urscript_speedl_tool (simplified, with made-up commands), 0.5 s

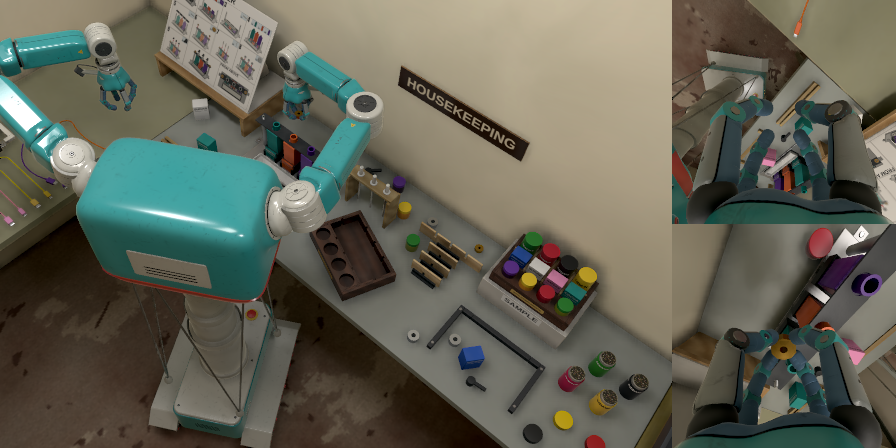R -58 1360 1317, 5 100 -2, -80 3 -60, 20, tips 0 -17 122, 16 0 123, 0 17 122, -17 0 123. L -554 1275 1258, 1 100 -1, -67 1 75, 35, tips 0 24 123, 24 0 123, 0 -24 123, -24 0 123. Base. Camera 1545, 3 83 56, 100 -4 0

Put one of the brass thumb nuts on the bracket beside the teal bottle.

right: speedl(in_tool([-0.118, 0.084, -0.056, 0.08, -0.09, -1.75]), a=5)
right: rq_move(245)
right: set_thumb([0.000, 0.004, -0.002])
right: set_index([-0.005, 0.000, -0.004])
right: set_middle([0.000, -0.006, -0.004])
right: set_ring([0.006, 0.000, -0.005])
left: speedl(in_tool([0.000, 0.000, 0.000, 0.00, 0.00, 0.00]), a=5)
left: rq_move(185)
left: set_thumb([0.000, 0.000, 0.000])
left: set_index([0.000, 0.000, 0.000])
left: set_middle([0.000, 0.000, 0.000])
left: set_ring([0.000, 0.000, 0.000])
set_base([0.000, 0.000, 0.000])
